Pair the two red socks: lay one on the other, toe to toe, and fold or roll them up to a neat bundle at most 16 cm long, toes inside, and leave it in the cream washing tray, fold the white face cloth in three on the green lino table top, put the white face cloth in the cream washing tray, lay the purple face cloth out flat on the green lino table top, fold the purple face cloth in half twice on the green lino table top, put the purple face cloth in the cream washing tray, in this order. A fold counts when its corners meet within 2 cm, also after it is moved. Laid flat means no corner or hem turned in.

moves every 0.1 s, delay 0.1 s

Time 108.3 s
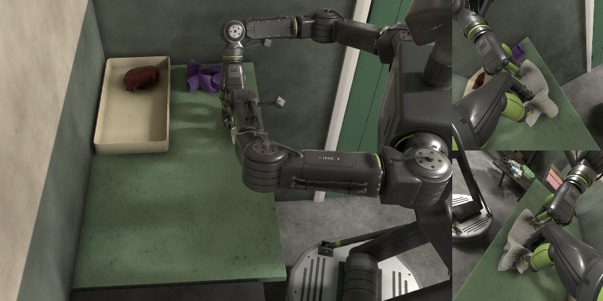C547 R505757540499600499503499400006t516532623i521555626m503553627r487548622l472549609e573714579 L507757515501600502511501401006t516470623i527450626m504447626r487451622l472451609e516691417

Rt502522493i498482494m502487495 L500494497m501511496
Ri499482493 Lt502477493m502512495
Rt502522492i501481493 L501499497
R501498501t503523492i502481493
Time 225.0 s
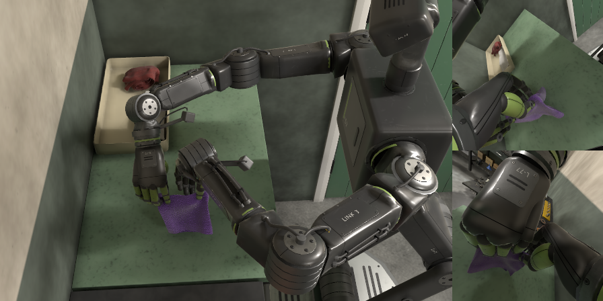C547 R459735429512598487506487401003t518531624i522549625m502547626r487547622l472549609e506698506 L480734434490598486506486401001t518462623i522444624m502448627r487452622l472451609e525678356

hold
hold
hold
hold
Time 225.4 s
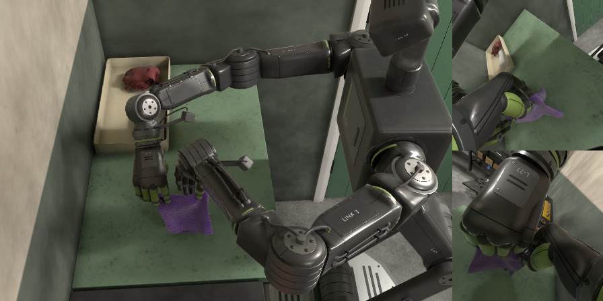C547 R459735429512598487506487401003t518531624i522549625m502547626r487547622l472549609e506698506 L480734434490598486506486401001t518462623i522444624m502448627r487452622l472451609e525678356

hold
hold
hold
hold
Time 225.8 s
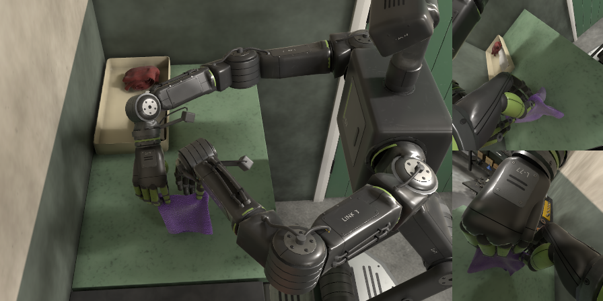C547 R459735429512598487506487401003t518531624i522549625m502547626r487547622l472549609e506698506 L480734434490598486506486401001t518462623i522444624m502448627r487452622l472451609e525678356

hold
R500504505497501501500 L502505504497500499500
R500510509494501501500 L502510508494500499500
R499517518491500500500 L501518517491500500500
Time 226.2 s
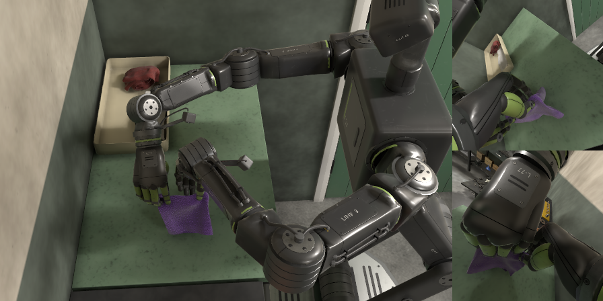C547 R459736429511598485506484401003t518531624i522550625m502548626r487547622l472549609e506699508 L480736435491598483506484401001t518462623i522444624m502448627r487452622l472451609e524678357

R498523526490500499500 L501524525490500500500e479497533
R498526534491500499500 L500526533491500499500e477499540
R498526539493500500500 L500526538493500499500
R498525540495500500500m503488493 L500526540495500500500
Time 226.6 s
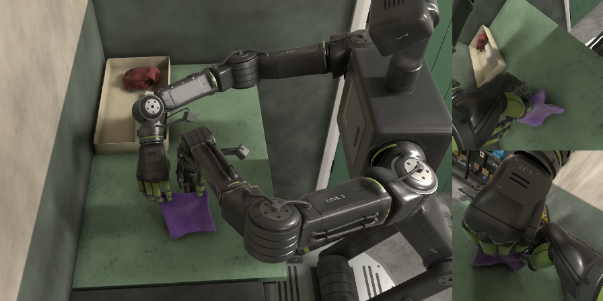C547 R459746440513595472506471404002t518531624i522550626m502548626r487547622l472549609e508709519 L479746446492595471505471404001t518462623i522444624m502448627r487452622l472451609e516677369

R499524539497500500500 L500525540
R499523540 L500524540
R498521540e506507518 L500522539e489513539
R498518539501500500500 L500519539
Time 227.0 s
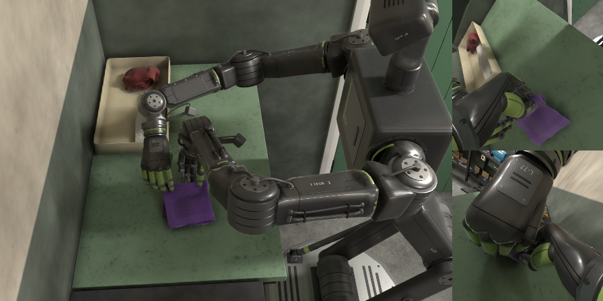C547 R458757457513594468506468406002t518532624i522551626m504548626r487547622l472549609e512717530 L478756462492594467505468405001t518462623i522444624m502448627r487452622l472451609e509682386

R498516539 L500516538501500501500
R499511534501500500500 L500512534
R499507529 L500509530
R500504520 L501505521
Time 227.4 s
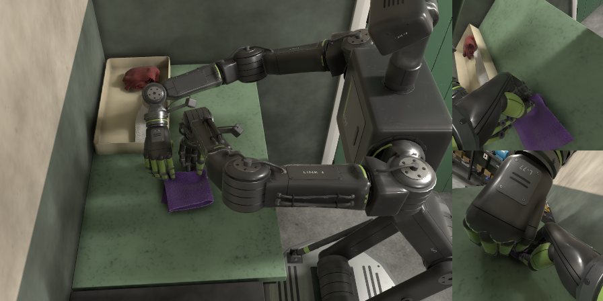C547 R457763474513594470506469405002t518532624i522551626m504548626r487547622l472549609e515719538 L477763479492594468505468405001t518462623i522444624m502448627r487452622l472451609e506688404

R500502513 L502502512
R500501506 L502500506
L502500502501500500500
hold
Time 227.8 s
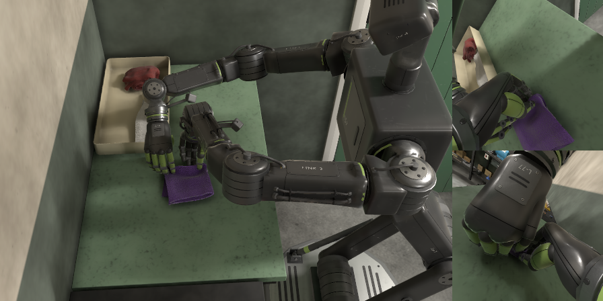C547 R456764477513594470506469405002t518532624i522551626m504548626r487547622l472549609e515720540 L477763482491594468505468405001t518462623i522444624m502448627r487452622l472451609e506689407

hold
R501499501t502538482i496476488m501488493r500501500l500501500 Lt502467483
R501499502t500526490i498490495m500500497r499509501l497509502 Lt500480491i498506497m502504496r499491501l497491503
R500499501t497498499i499515501m499525502r499527502l497523503 L502499500t498508500i499485501m501481500r498476502l497477503
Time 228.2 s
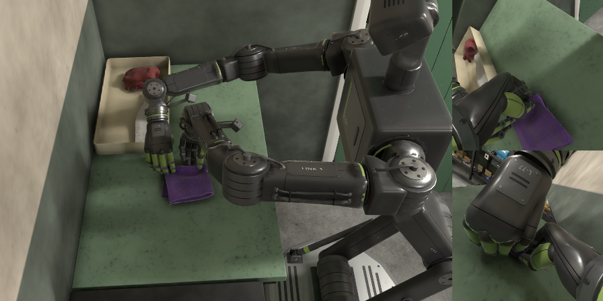C547 R456764477513594470506469405002t519532624i522551626m505548626r487547622l472549609e515720540 L477763482491595468505469405001t518462623i522444624m502448627r487452622l472451609e506689407

R500498500t496476501i500533500m499532500r500534501l499533501 L501498500t497530501i499477501m501468499r498463501l499467501
R501496499t496469501i499533499m500533499r500530499l502528499 L501496500t497535501i500471500r500474499l502475499
R502494499t498474500i499525498m501519498r501516498l502517498 L501495499i500480500m502484498r503488498l503482497e500496502
R501493500t500490499i499509499r501508498l502509498 L501493499t500510500i500491500m501491499r502493498l502490497
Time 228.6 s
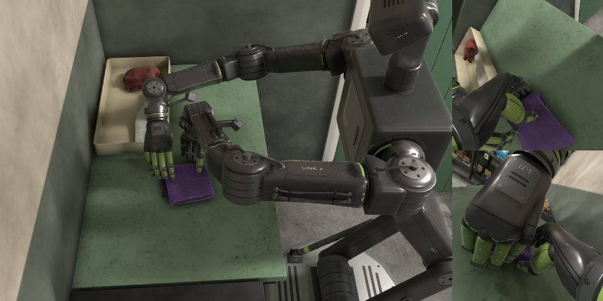C547 R456763478513594470506469405058t515510625i521583626m504583626r487583623l471584611e515719540 L477763483492595469505469405057t515490625i521417625m503418626r485418623l471418611e506689407

R501492500t500499499 L501492499t500501500m501496499
R502491499l501503499 L501491499
R502489499t500501500 L501490499
R501485499 L501486499
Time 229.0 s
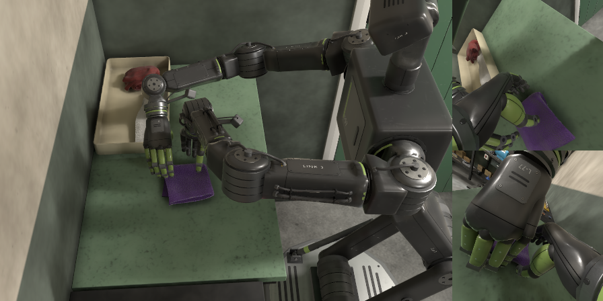C547 R456760478513594470506469405066t515506624i520588626m504587625r488587621l472590609e515718541 L477759482491595469505469405066t515494624i521413626m504413625r487413622l473413610e506687407

R501482499501500500500e497488502 L501482498501499500500l500497499
R501486499502500501500e498490502 L503485492503500500500
R501493499503500501500 L506491482505500501500
R502495500505501502500 L508491468510500501500
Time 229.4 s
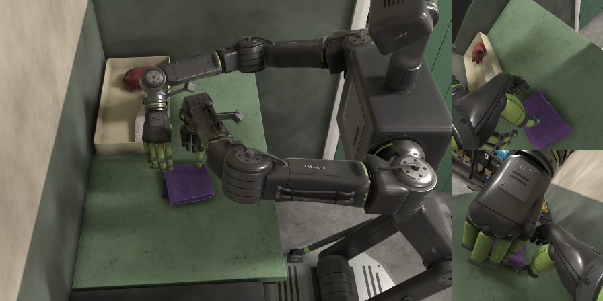C547 R456754478512595472506471405066t515506624i520588626m504587625r488588621l472590609e514715542 L478754480491595471505472404066t515494624i521413626m504413625r487413622l473412610e506684404

R502493500508501503500 L511488456514500500500e511500434
R502492500509501503500 L512487449515499500500e519503428
R504492498508500503500 L510488447515498500500e526510429
R508495496508500503500 L504493447512496499500e528514440
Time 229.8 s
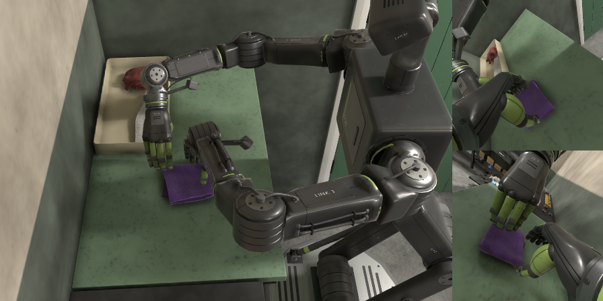C547 R456752479508598483506482402066t515506624i520588626m504587625r488588621l472590609e514712544 L482749462490599491507492401066t515494624i521413626m504413625r487413622l473412610e511683378

R511496493507500503500 L497498447509493498500e529514451
R515499490506500503500 L493503447506491497500e529514459
R517500488505500503500 L490505448505490496500e528512466
R517500488505500503500 L489504450504490496500
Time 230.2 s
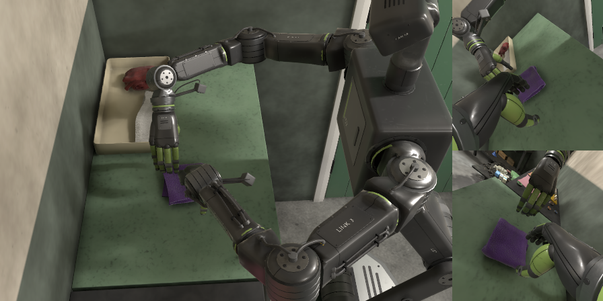C547 R461752475503600493506493400066t515506624i520588626m504587625r488588621l472590609e515709547 L480749439493600504518505402066t515494624i521413626m504413625r487413622l473412610e525689354

R515501489505501502500 L489504453503491497500
R512500492504500502500 L493503466502493497500
R508499496502500501500 L496502478501496498500
R504500499 L498500490
